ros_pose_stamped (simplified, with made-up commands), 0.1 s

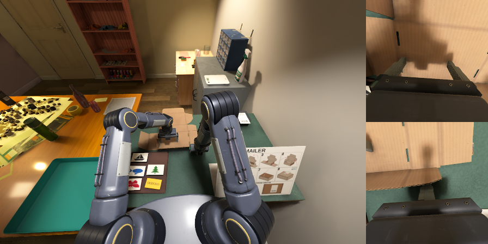R 450 -146 18, 26 0 -97, -3 -100 0, 0. L 560 42 15, 0 0 -100, -2 -100 0, 109. Base. Head -6 48. Camera 50 -8 781, 67 -7 -74, -10 -99 0
right_pose: {position: {x: 0.4497, y: -0.1465, z: 0.0179}, orientation: {x: -0.991, y: 0.013, z: -0.131, w: 0.000}}
right_gripper: {position: 0.0000}
left_pose: {position: {x: 0.5602, y: 0.0420, z: 0.0148}, orientation: {x: -1.000, y: 0.012, z: 0.001, w: 0.000}}
left_gripper: {position: 0.1094}
base: {forward: 0.0000, left: 0.0000, turn_left: 0.000}
head: {pan: -0.104, tilt: 0.837}

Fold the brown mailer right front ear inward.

right_pose: {position: {x: 0.4515, y: -0.1466, z: 0.0183}, orientation: {x: -0.991, y: 0.013, z: -0.130, w: 0.000}}
left_pose: {position: {x: 0.5609, y: 0.0422, z: 0.0072}, orientation: {x: -1.000, y: 0.013, z: 0.000, w: 0.000}}
left_gripper: {position: 0.1095}
base: {forward: 0.0001, left: 0.0000, turn_left: 0.000}
head: {pan: -0.101, tilt: 0.837}
